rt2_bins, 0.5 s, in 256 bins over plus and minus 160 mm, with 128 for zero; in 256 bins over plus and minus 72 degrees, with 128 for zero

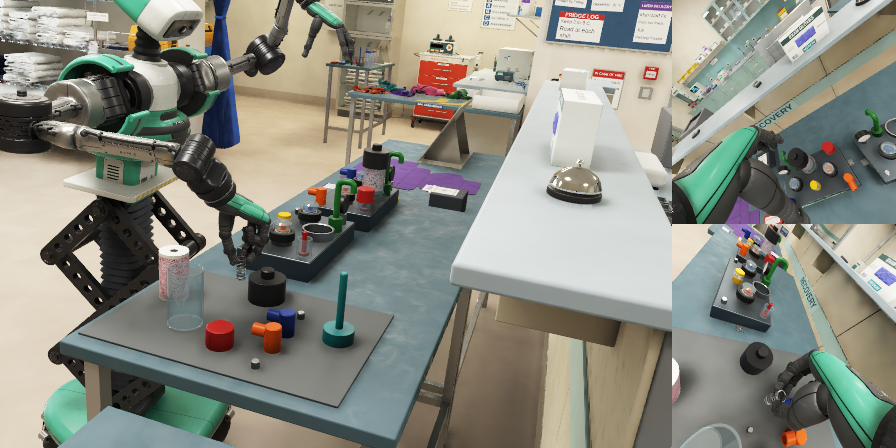R 456 -447 132, 1 0 -100, 60 80 0, 12, tips 15 32 124, 24 57 125, 7 60 125, -9 41 59, -21 40 54. L 426 252 447, 0 1 -100, -100 0 0, 96, tips 15 12 123, 21 -106 124, 4 -106 125, -13 -107 122, -28 -104 102. Base. Camera 818 -1459 575, -18 93 -33, 97 21 8

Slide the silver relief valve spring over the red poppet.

0 144 211 145 128 128 128 255 128 128 128 128 128 128 128 128 128 128 128 128 128 128 128 128 128 128 128 128 128 0 128 128 128 128 128 128 128 128 128 128 128 128 128 128 128 128 128 128
